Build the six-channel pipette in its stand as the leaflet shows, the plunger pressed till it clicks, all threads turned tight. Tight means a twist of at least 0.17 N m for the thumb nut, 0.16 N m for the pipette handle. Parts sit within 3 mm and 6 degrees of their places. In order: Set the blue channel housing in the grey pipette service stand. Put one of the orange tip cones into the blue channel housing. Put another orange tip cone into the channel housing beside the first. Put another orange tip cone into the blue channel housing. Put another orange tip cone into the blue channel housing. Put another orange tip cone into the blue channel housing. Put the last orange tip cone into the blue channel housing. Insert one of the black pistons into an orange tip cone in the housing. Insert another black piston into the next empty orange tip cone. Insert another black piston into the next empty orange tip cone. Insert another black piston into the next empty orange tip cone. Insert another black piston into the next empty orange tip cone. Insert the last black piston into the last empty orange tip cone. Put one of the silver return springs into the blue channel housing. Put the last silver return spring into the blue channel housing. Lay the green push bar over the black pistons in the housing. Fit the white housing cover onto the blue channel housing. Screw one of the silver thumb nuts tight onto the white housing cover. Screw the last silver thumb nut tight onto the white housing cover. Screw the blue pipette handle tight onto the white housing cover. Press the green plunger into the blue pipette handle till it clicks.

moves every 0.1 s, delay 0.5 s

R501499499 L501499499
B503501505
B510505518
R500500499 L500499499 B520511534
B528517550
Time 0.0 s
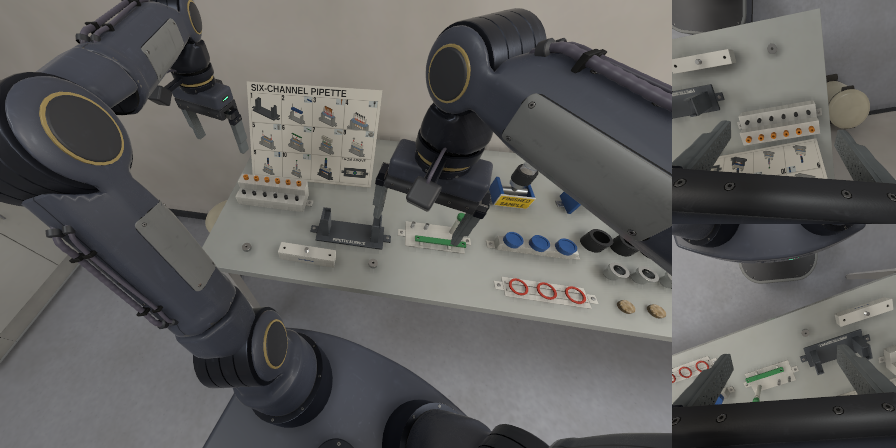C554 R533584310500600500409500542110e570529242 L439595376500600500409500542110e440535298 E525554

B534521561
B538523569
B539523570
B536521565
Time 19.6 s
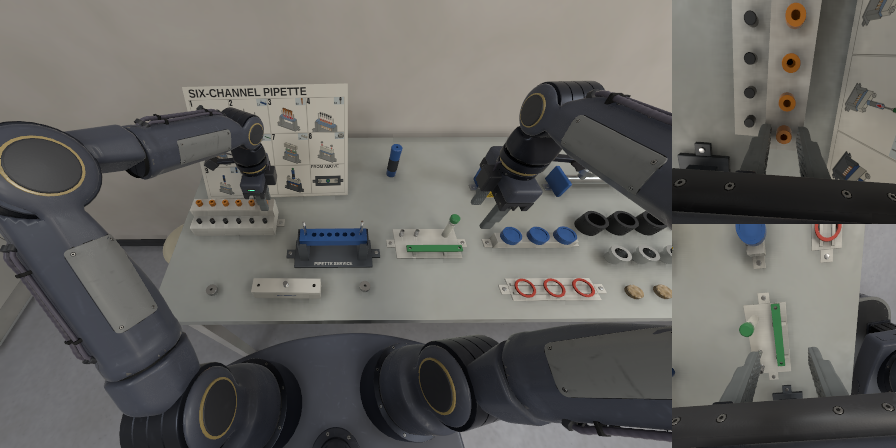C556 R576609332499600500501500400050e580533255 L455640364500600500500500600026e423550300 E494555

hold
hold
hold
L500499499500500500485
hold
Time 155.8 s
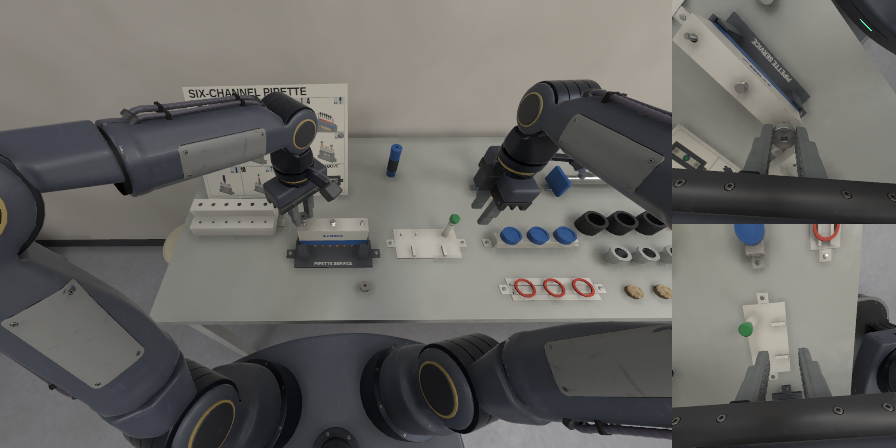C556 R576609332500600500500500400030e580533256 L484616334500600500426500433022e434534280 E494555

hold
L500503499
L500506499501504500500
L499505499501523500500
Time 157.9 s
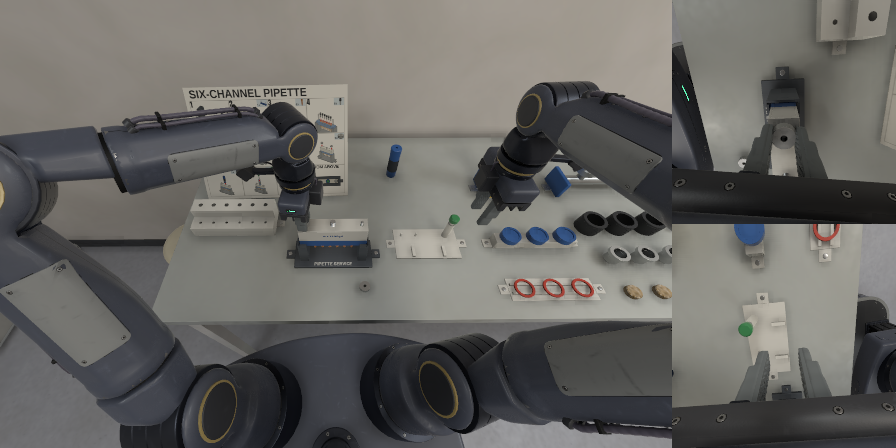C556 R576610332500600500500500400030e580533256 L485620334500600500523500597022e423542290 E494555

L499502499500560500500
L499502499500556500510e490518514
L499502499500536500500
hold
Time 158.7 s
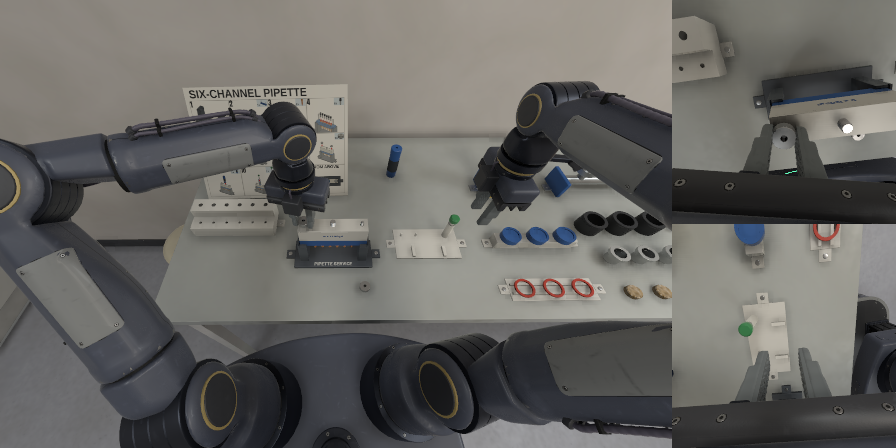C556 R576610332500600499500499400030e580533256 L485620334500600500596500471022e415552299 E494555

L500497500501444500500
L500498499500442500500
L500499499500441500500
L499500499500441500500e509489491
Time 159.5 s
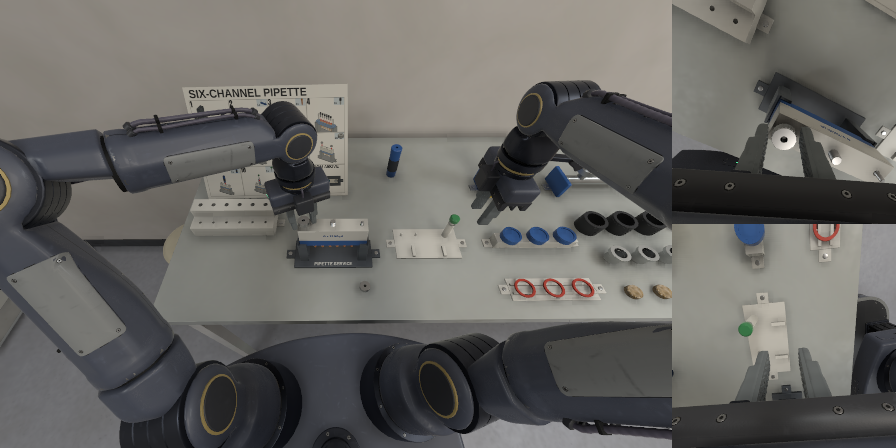C556 R576610332500600500500500400030e580533256 L485620334500600500588500547032e419547295 E494555

L500499499500442500500
L500499499500442500500
L499500499500441500500e507495494
L499500499500441500500
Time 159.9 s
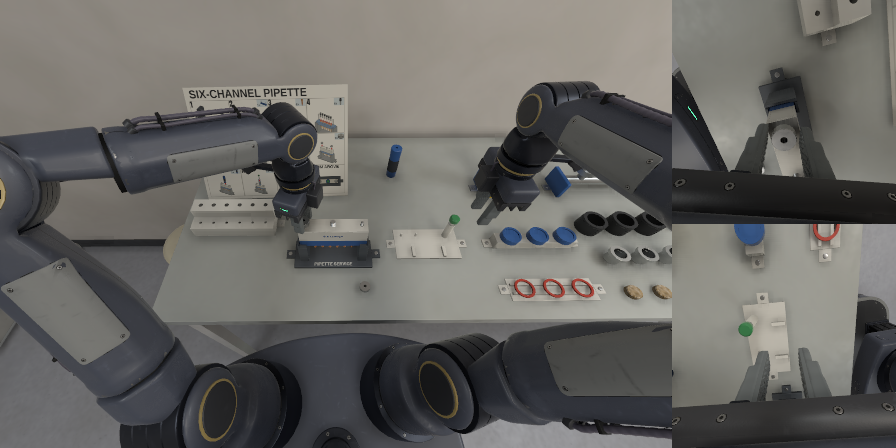C556 R576610332500600499500499400030e580533256 L485620334500600500522500597032e422543290 E494555

L499499499500442500500
L500499499500441500500
L500499499500440500500
L500500499500441500500
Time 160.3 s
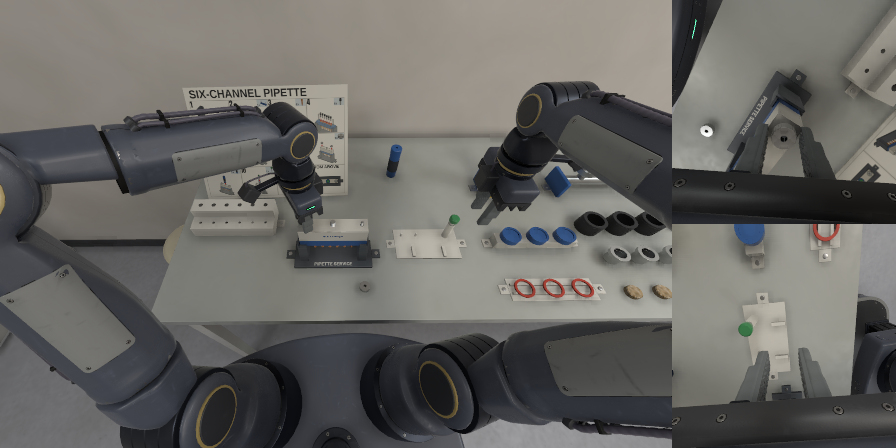C556 R576610332500600499500499400030e580533256 L485620334500600500442500582032e427539286 E494555

L500499499500442500500
L499499499500441500500
L499499499500442500500
L500500499500442500500
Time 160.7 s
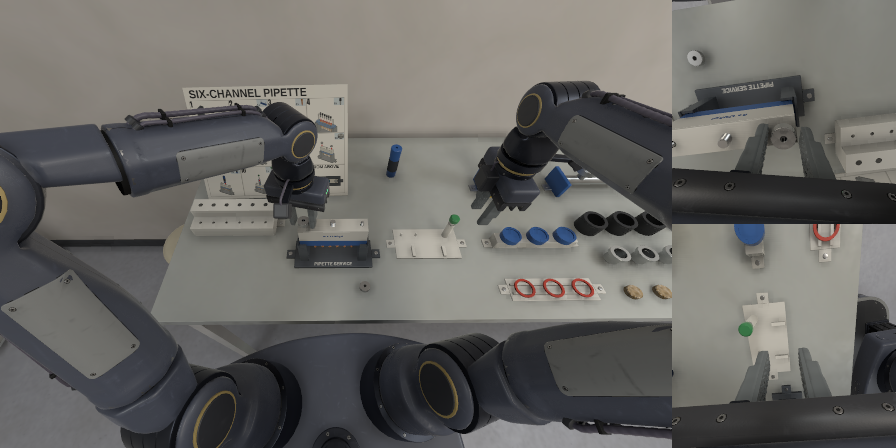C556 R576610332500600500500500400030e580533256 L485620334500600500401500511032e430537284 E494555

L500500499500441501500e506498497
L500500499500441500500
L499500499501441500500
L499499499501446500487
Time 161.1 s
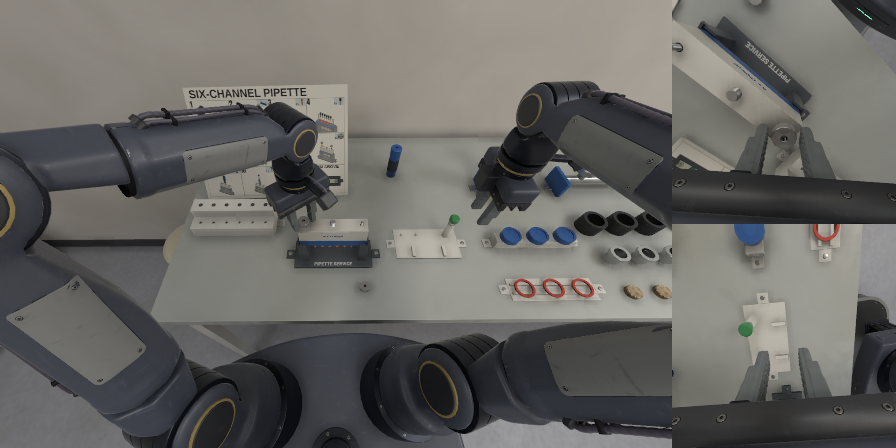C556 R576610332500600500500500400030e580533256 L485620334500600500419500441032e434535281 E494555

L500499499500466500500
L499499499500487500500
hold
hold
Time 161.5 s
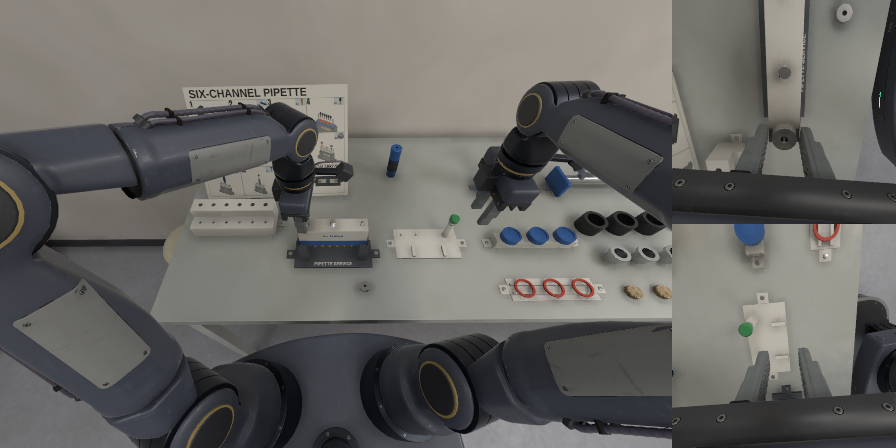C556 R576610332500600499500499400030e580533256 L485620334500600500502500400032e437534279 E494555

hold
L500499499500500500496
hold
hold
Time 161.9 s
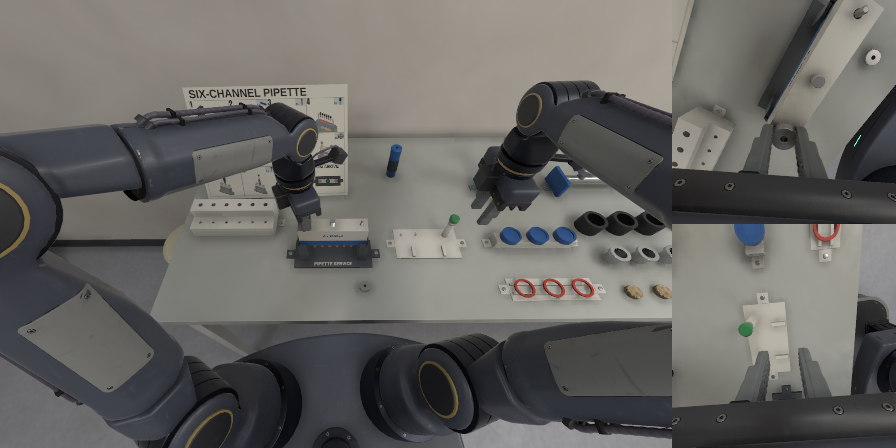C556 R576610332500600499500499400030e580533256 L485620334500600500542500409023e439533277 E494555

L499500499500524500500
L499501499500547500500
L499501499500558500500
L499501499500559500500
L499501499500558500500
L499501499500559500500
L499501499500559500500
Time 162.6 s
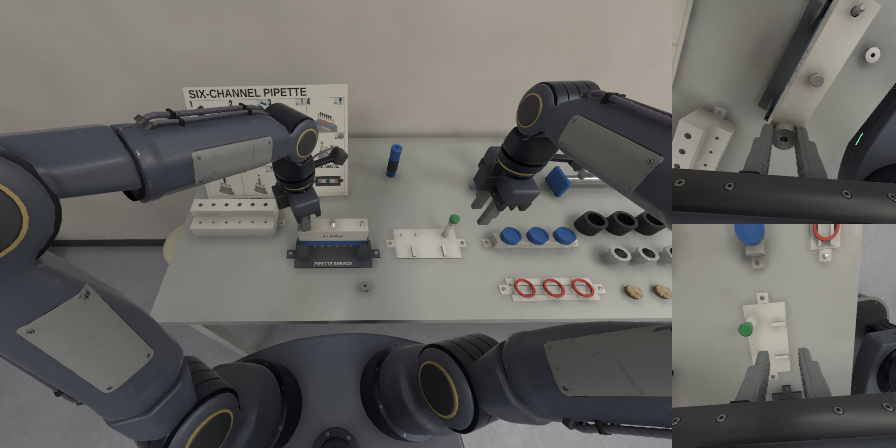C556 R576610332500600500500500400030e580533256 L485620334500600500531500405023e438533278 E494555

L499501499500558501500e490506509
L499501499500559501500
L499501500500558500500
L500501499500559500500
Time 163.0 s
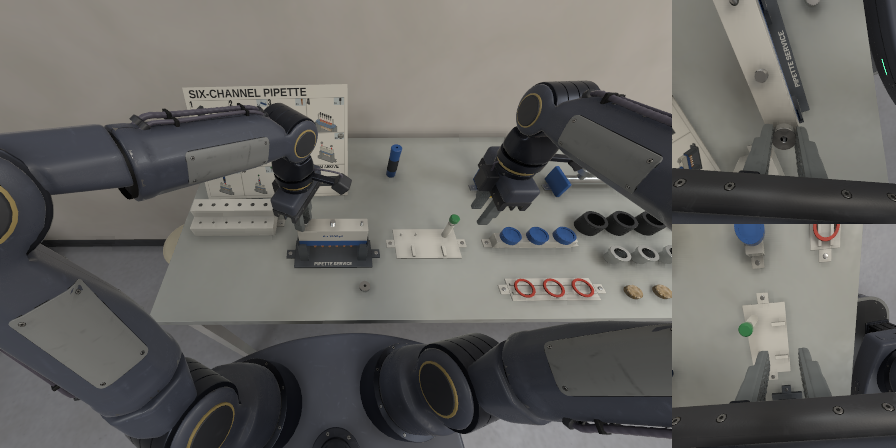C556 R576610332500600500500500400030e580533256 L485620334500600500450500413023e435534280 E494555

L500501499500559500500
L500501499500558500500
L500501499500559500500
L500501499500560500500
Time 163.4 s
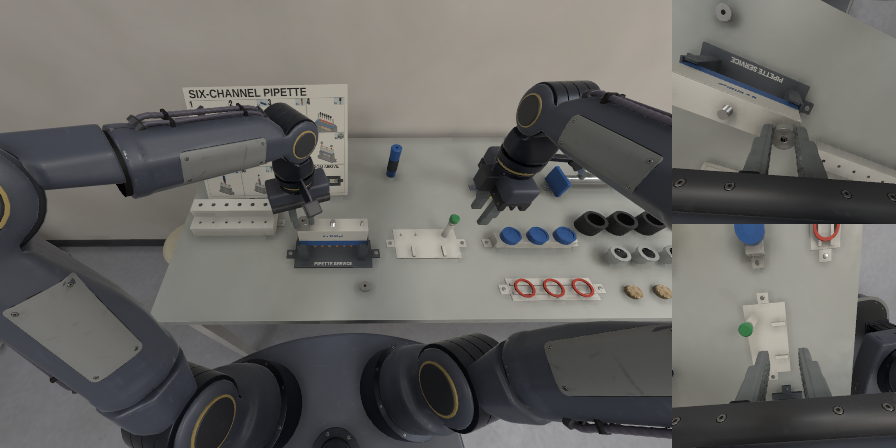C556 R576610332500600499500499400030e580533256 L485620334500600500402500480023e431536283 E494555

L500501499500560500500
L500501499500559500500e489510512
L500501499500558500500
L500501499500560500500
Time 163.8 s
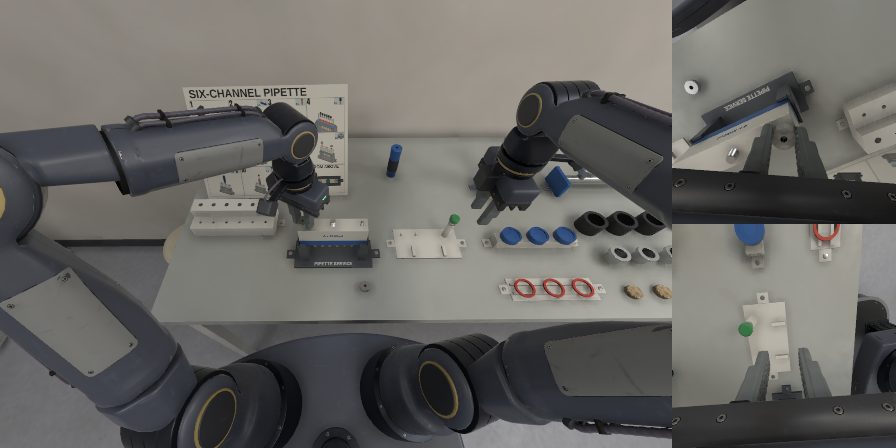C556 R576610332500600500500500400030e580533256 L485620334500600500420500559023e428538285 E494555

L500501499500558500500
L500501499500558500500
L500501499500559500500
L500501499500558500500e489515514
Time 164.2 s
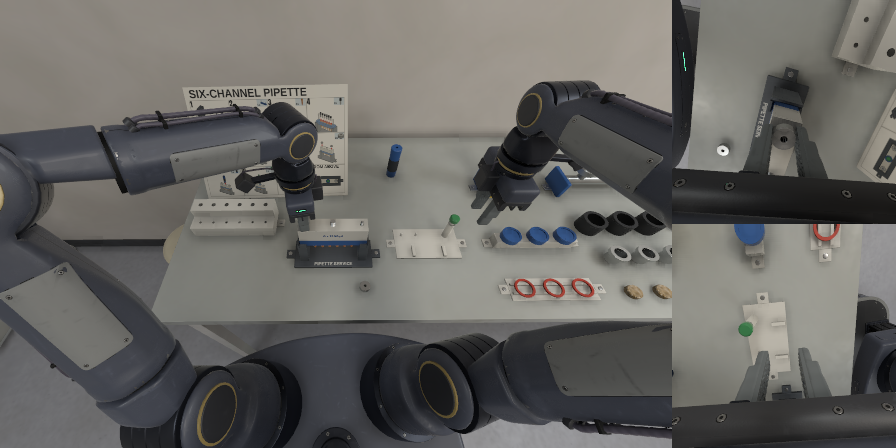C556 R576610332500600500500500400030e580533256 L485620334500600500481500598023e424541288 E494555

L500501499500559500500
L500501499500559500500
L500501499500555500510
L500501499500536500500
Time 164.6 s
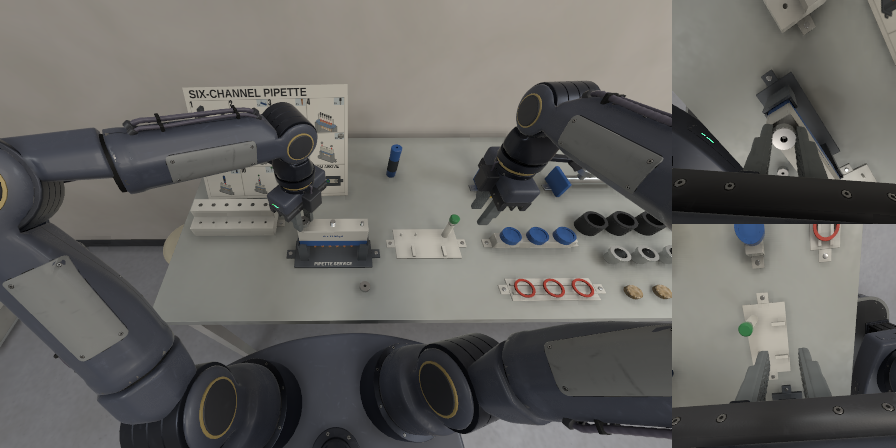C556 R576610332500600500500500400030e580533256 L485620334500600500570500572023e420545293 E494555

hold
hold
hold
hold
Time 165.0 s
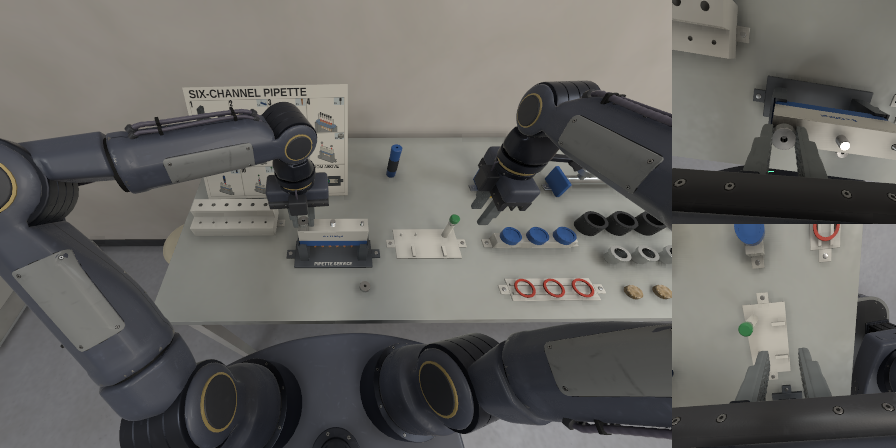C556 R576610332500600500500500400030e580533256 L485620334500600500600500507023e416551298 E494555

L499499499500496500500
L499499499500477500500
L500498499500455500500
L500498499500444500500e508487489
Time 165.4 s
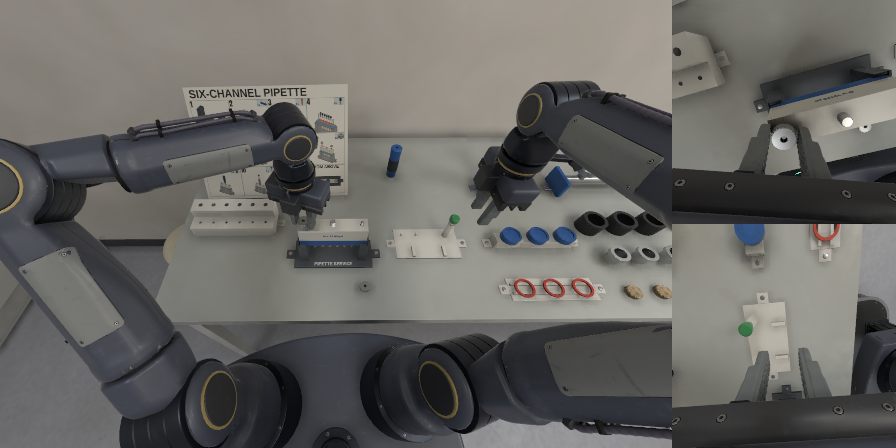C556 R576610332500600500500500400030e580533256 L485620334500600500594500465033e415553300 E494555

L500499499500441500500
L499500499500441500500
L500499499501440500500
L500499499501442500500
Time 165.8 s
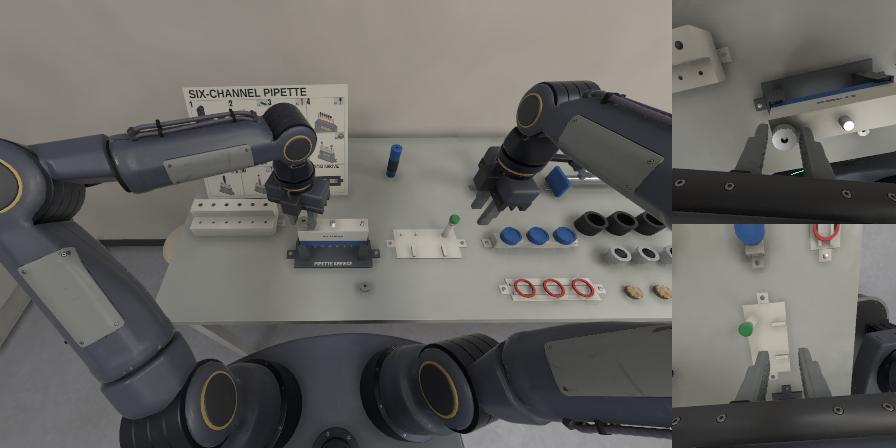C556 R576610332500600499500499400030e580533256 L485620334500600500597500477033e416552299 E494555

L500499499500441500500
L499500499500442500500
L499499500500442500500e508493494
L499499499500442500500
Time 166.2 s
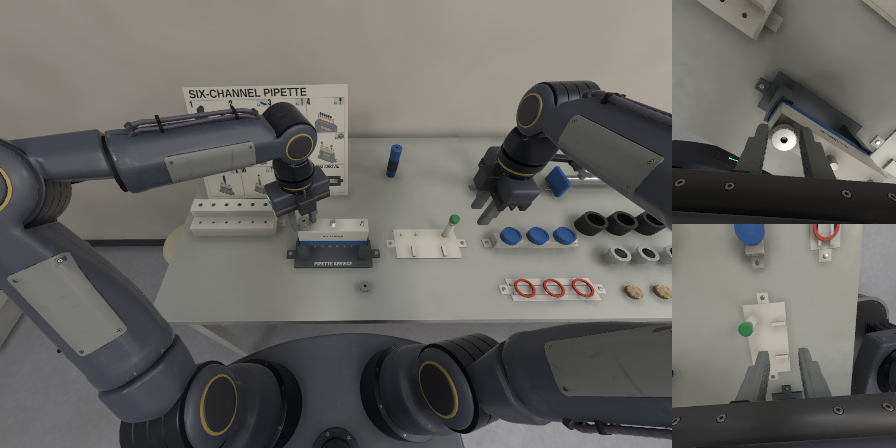C556 R576610332500600499500499400030e580533256 L485620334500600500588500547033e419546294 E494555

L500499499500441500500
L500500499500441500500
L500500499500441500500
L499499499500441500500
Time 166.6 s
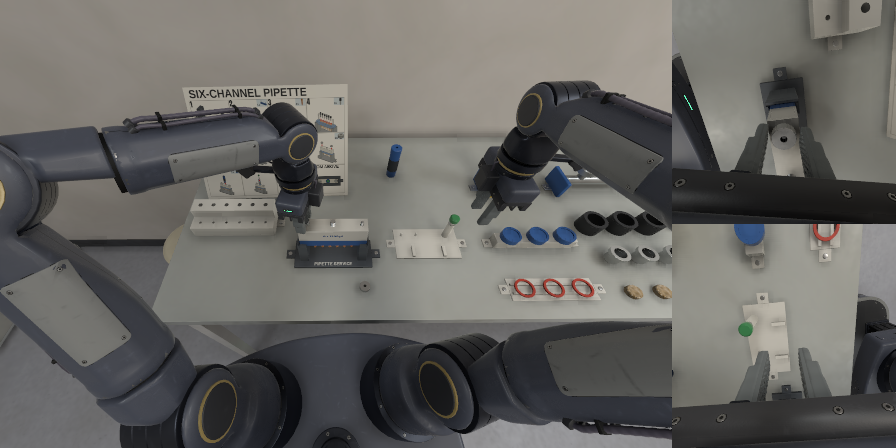C556 R576610332500600499500499400030e580533256 L485620334500600500512500599033e424542289 E494555

L499499499500443500500
L500499499500442500500
L500500499500441500500e506497495
L500499499501442500500
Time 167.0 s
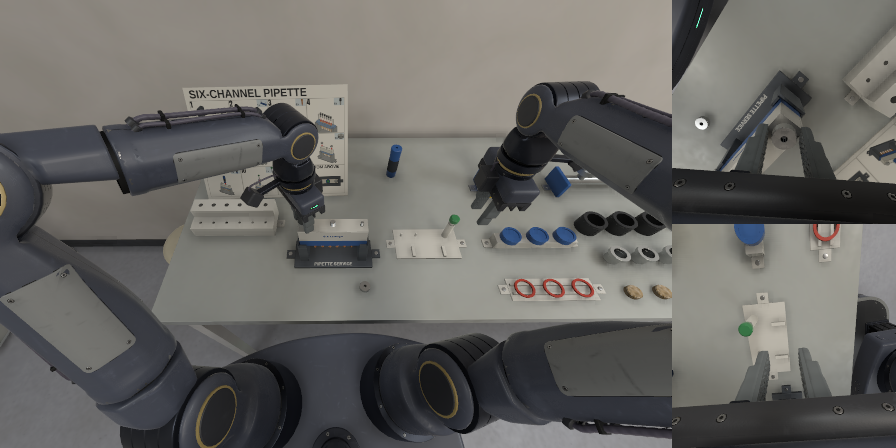C556 R576610332500600499500499400030e580533256 L485620334500600500434500575033e427539286 E494555

L499499499501442500500
L500499499500442500500
L499500499500441500500
L500500499500441500500
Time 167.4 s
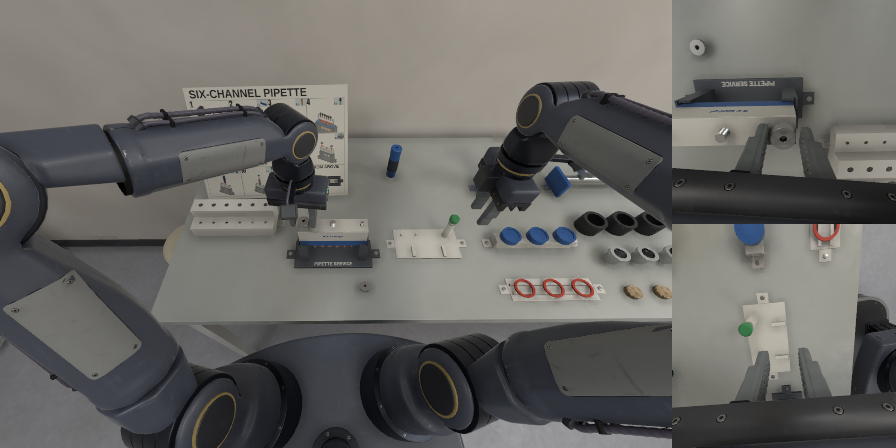C556 R576610332500600499500499400030e580533256 L485620334500600500401500511033e431536283 E494555

L500499499500442500500
L500499499500442500500
L499499499501445500486
L499500499501465500500
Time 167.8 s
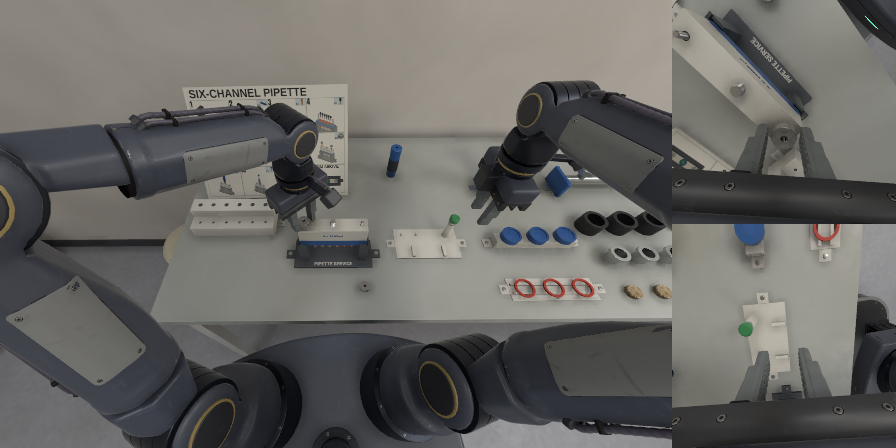C556 R576610332500600500500500400030e580533256 L485620334500600500433500426033e434535281 E494555

hold
hold
L499499499500500500500
hold
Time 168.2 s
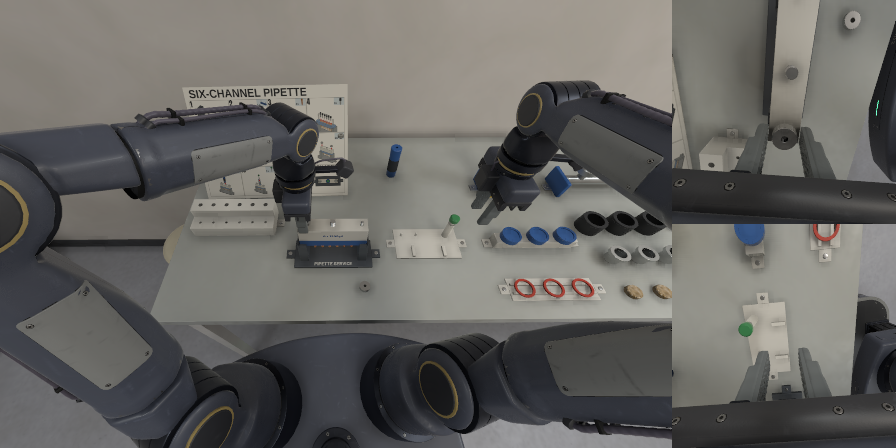C556 R576610332500600500500500400030e580533256 L485620334500600500512500401033e438533278 E494555

hold
hold
L500500499500524500500
L500500499500547500500e491503507
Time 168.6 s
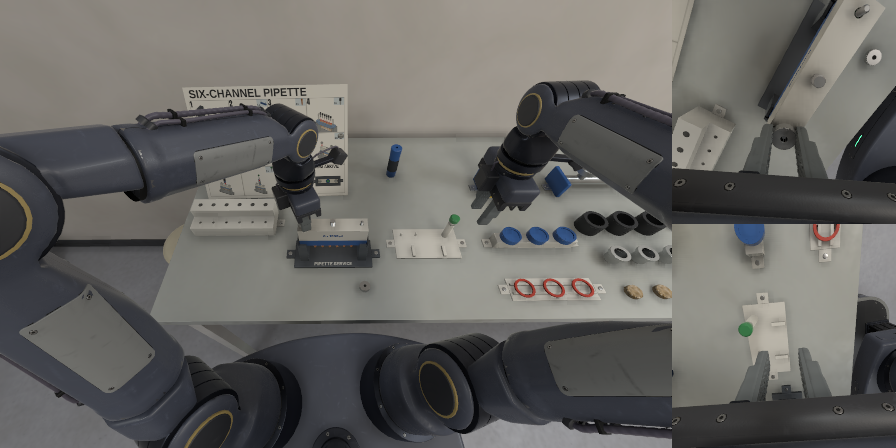C556 R576610332500600499500499400030e580533256 L485620334500600500542500409023e439533277 E494555

L500501499500558500500
L499501499500558500500
L499501499500560500500
L499501499500559500500
L499501499500558501500
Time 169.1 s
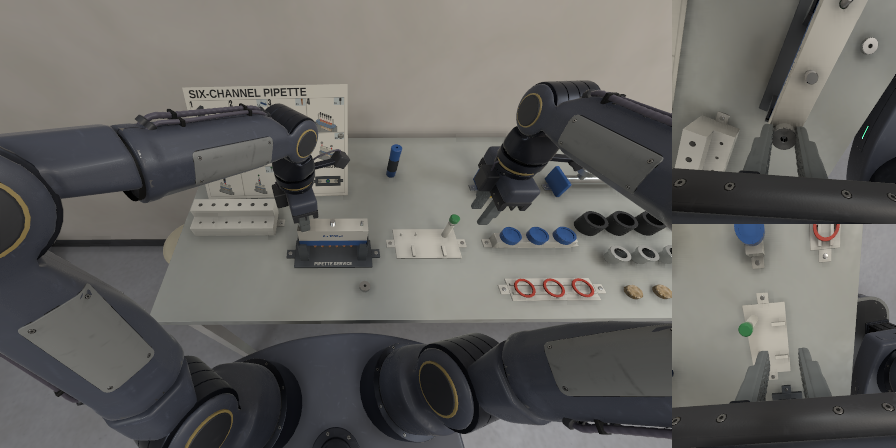C556 R576610332500600500500500400030e580533256 L485620334500600500521500402023e439533277 E494555

L499501499500558501500
L499501499499559501500
L499501499499560500500
L499500499500558500500e490507509
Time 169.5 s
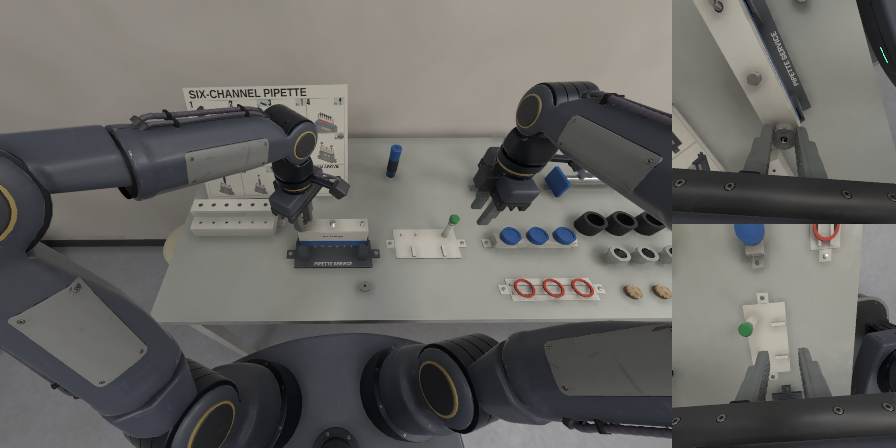C556 R576610332500600499500499400030e580533256 L485620334500600501441501420023e435534280 E494555

L499501499500558500500
L500501499500559500500
L500501499500560500500
L500501499500558500500
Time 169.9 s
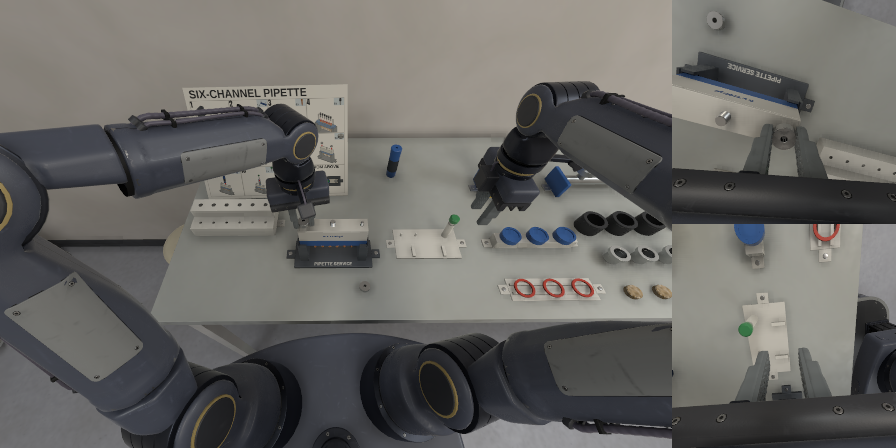C556 R576610332500600500500500400030e580533256 L485621334500600500400500491023e432536282 E494555

L499501499500558500500
L499501499500558500500
L499501499500558500500
L500501499500558500500e489511512
